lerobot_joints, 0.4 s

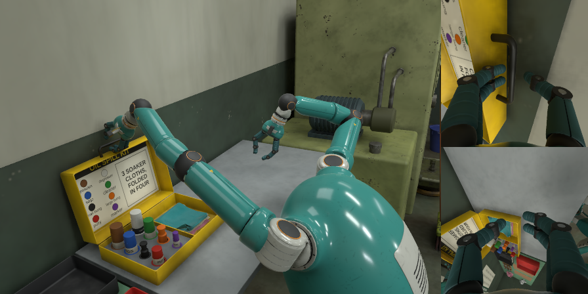R joints 122 116 -59 130 119 -81 -134, 392 -289 1086, 39 24 -89, -91 0 -41, 28, tips 0 -23 145, 12 22 147, -12 22 146. L joints 140 29 -77 21 77 -66 -154, 819 103 1209, 79 0 -61, 61 1 79, 30, tips 0 24 145, 12 -22 147, -12 -23 147. Torso joints 384. Base. Camera -200 894 1643, 52 -77 -37, -84 -53 -6
{"right_j1.pos": 122.2, "right_j2.pos": 116.3, "right_j3.pos": -58.6, "right_j4.pos": 130.1, "right_j5.pos": 119.1, "right_j6.pos": -81.4, "right_j7.pos": -134.3, "right_grip.pos": 22, "right_thumb_x.pos": 0.0, "right_thumb_y.pos": -23.0, "right_thumb_z.pos": 145.0, "right_index_x.pos": 11.5, "right_index_y.pos": 21.6, "right_index_z.pos": 146.5, "right_middle_x.pos": -11.5, "right_middle_y.pos": 22.3, "right_middle_z.pos": 146.3, "left_j1.pos": 140.2, "left_j2.pos": 28.6, "left_j3.pos": -76.9, "left_j4.pos": 21.0, "left_j5.pos": 76.6, "left_j6.pos": -65.6, "left_j7.pos": -154.3, "left_grip.pos": 23, "left_thumb_x.pos": 0.0, "left_thumb_y.pos": 24.1, "left_thumb_z.pos": 145.3, "left_index_x.pos": 11.5, "left_index_y.pos": -22.3, "left_index_z.pos": 146.7, "left_middle_x.pos": -11.5, "left_middle_y.pos": -22.9, "left_middle_z.pos": 146.8, "t1.pos": 383.9, "forward.pos": 0.0, "left.pos": 0.0, "turn_left.pos": 0.0}

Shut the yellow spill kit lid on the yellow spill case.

{"right_j1.pos": 122.2, "right_j2.pos": 116.3, "right_j3.pos": -58.6, "right_j4.pos": 130.1, "right_j5.pos": 119.1, "right_j6.pos": -81.4, "right_j7.pos": -134.2, "right_grip.pos": 22, "right_thumb_x.pos": 0.0, "right_thumb_y.pos": -23.0, "right_thumb_z.pos": 145.1, "right_index_x.pos": 11.5, "right_index_y.pos": 21.4, "right_index_z.pos": 146.5, "right_middle_x.pos": -11.5, "right_middle_y.pos": 23.1, "right_middle_z.pos": 146.6, "left_j1.pos": 140.2, "left_j2.pos": 28.6, "left_j3.pos": -76.9, "left_j4.pos": 21.2, "left_j5.pos": 76.5, "left_j6.pos": -65.7, "left_j7.pos": -154.2, "left_grip.pos": 21, "left_thumb_x.pos": 0.0, "left_thumb_y.pos": 21.1, "left_thumb_z.pos": 145.3, "left_index_x.pos": 11.5, "left_index_y.pos": -20.3, "left_index_z.pos": 146.7, "left_middle_x.pos": -11.5, "left_middle_y.pos": -19.9, "left_middle_z.pos": 146.8, "t1.pos": 383.9, "forward.pos": 0.0, "left.pos": 0.0, "turn_left.pos": 0.0}
